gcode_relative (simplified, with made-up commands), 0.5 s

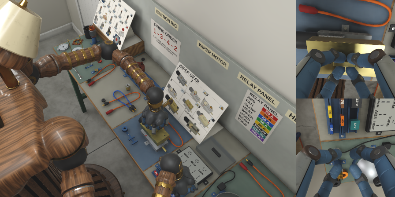R 427 -514 158, 19 -15 -97, 68 -70 24, 30, tips 0 -25 179, 25 0 179, 0 25 179, -25 0 179. L 535 -158 127, 1 0 -100, 75 -66 1, 15, tips 0 17 177, 16 3 176, -2 -17 177, -17 -4 176. Base. Camera 76 -760 1338, 35 51 -78, 81 -58 -1

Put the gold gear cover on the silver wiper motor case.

T1 G91 G1 X0.0 Y0.0 Z0.0 A0.0 B0.0 C0.0 S30.2
T2 G91 G1 X-0.7 Y0.3 Z-24.9 A0.9 B0.6 C-0.3 S0.0
T2 M100 (thumb) 0.0 -1.0 -0.5
